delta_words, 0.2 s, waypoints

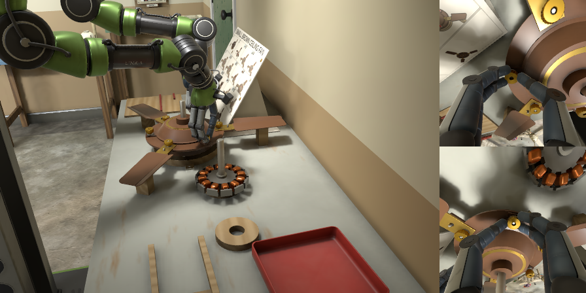R -54 438 945, -3 100 -4, -51 -5 -86, 17, tips 0 -17 146, 12 17 146, -12 16 147. L -83 438 1112, 2 100 6, -46 6 -88, 11, tips 0 15 144, 12 -12 146, -12 -15 146. Base. Camera 526, -2 45 89, 100 4 0

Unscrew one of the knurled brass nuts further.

R left 1 down 2 near 1 ccw 10 close 1t500499500i500496501m500499500 L right 1 ccw 39 close 11t500481491i500516493m500517493 B500500500
